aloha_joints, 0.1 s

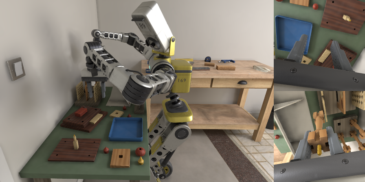R joints 125 47 -112 78 -69 99 -61, 491 -310 322, 0 -1 -100, 100 0 0, 29. L joints 111 65 -84 111 -72 110 -41, 372 289 307, 0 1 -100, 100 -2 0, 48. Torso joints 367. Base. Camera 182 1016 633, 1 -92 -39, -100 -1 0
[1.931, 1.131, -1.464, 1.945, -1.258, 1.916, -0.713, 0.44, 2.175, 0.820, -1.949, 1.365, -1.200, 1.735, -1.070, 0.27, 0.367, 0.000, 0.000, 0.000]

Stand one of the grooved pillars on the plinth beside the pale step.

[1.932, 1.138, -1.463, 1.949, -1.257, 1.917, -0.716, 0.44, 2.176, 0.816, -1.948, 1.364, -1.199, 1.736, -1.068, 0.00, 0.367, -0.007, 0.000, 0.063]
